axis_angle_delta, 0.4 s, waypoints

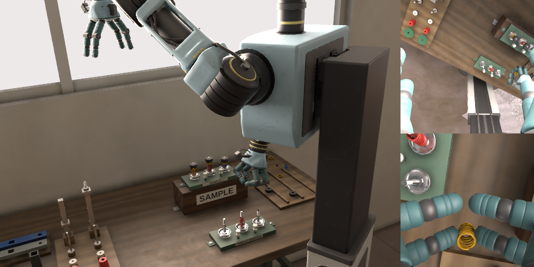R 250 -138 111, 10 32 -94, 95 -32 -1, 4, tips 19 -11 107, 19 9 105, -19 13 109, -19 -15 108. L 559 115 606, 0 0 -100, 0 -100 0, 112, tips 19 66 131, 19 -66 131, -19 -66 131, -19 66 131. Base. Camera -323 847 777, 57 -73 -37, -80 -59 -5

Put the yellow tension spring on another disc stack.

right position: 0.1 17.9 -0.7; rotation: 0.08 0.02 1.00 3.9; gripper: 0.4; thumb: 0.0 0.0 0.0; index: 0.0 0.0 0.0; middle: 0.0 -0.6 -0.3; ring: 0.0 0.6 -0.3
left position: 0.0 0.2 0.0; rotation: -0.61 -0.79 0.02 0.1
base: 0.0 0.0 0.0
